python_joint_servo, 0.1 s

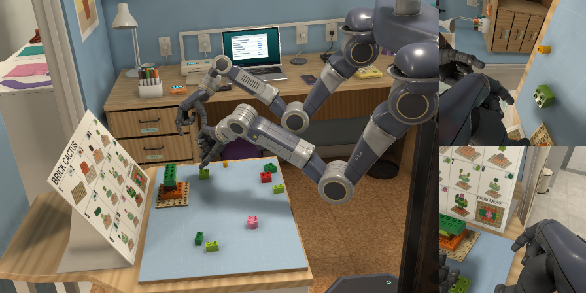R joints 9 44 6 79 28 -88 4, 622 -191 965, 0 49 -87, 100 0 0, 36, tips 15 12 124, 15 81 125, 7 43 74, -10 40 65, -21 39 59. L joints -25 36 2 81 20 -70 -78, 591 -68 924, 65 2 -76, -2 100 1, 36, tips 15 -11 124, 15 -82 126, 6 -43 74, -10 -40 66, -22 -39 60. Torso joints 570. Base. Camera 518 1197 1606, 1 -89 -45, -100 3 -8
right.servo_j([0.156, 0.771, 0.097, 1.374, 0.486, -1.544, 0.062])
right.gripper.move(0.036)
right.move_thumb(0.015, 0.012, 0.124)
right.move_index(0.015, 0.081, 0.125)
right.move_middle(0.007, 0.043, 0.074)
right.move_ring(-0.010, 0.040, 0.065)
right.move_little(-0.021, 0.039, 0.059)
left.servo_j([-0.430, 0.636, 0.027, 1.420, 0.344, -1.215, -1.369])
left.gripper.move(0.036)
left.move_thumb(0.015, -0.011, 0.124)
left.move_index(0.015, -0.082, 0.126)
left.move_middle(0.006, -0.043, 0.074)
left.move_ring(-0.010, -0.040, 0.066)
left.move_little(-0.022, -0.039, 0.060)
torso.move(0.570)
base.move(0.000, 0.000, 0.000)

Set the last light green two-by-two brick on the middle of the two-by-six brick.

right.servo_j([0.172, 0.760, 0.102, 1.372, 0.494, -1.546, 0.038])
right.gripper.move(0.035)
right.move_ring(-0.010, 0.040, 0.066)
left.servo_j([-0.477, 0.621, 0.009, 1.356, 0.321, -1.117, -1.334])
left.move_middle(0.007, -0.043, 0.074)
left.move_little(-0.021, -0.039, 0.060)
